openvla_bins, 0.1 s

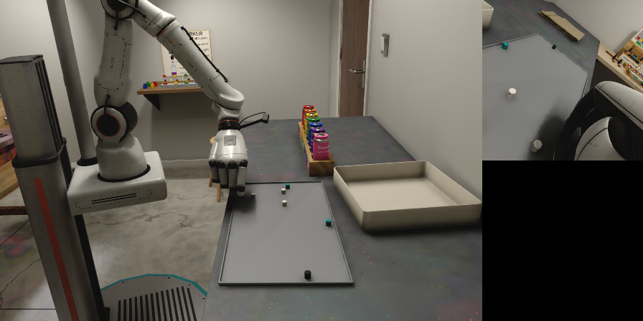R -1 104 1116, 7 96 27, -1 27 -96, 0, tips 25 51 154, 26 80 156, 9 61 93, -14 58 83, -30 58 75. Base. Camera 517, -6 -93 -36

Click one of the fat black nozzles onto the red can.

134 115 137 127 127 128 0 128 128 128 128 128 128 128 128 127 128 128 128 128 128 127 128 128 128
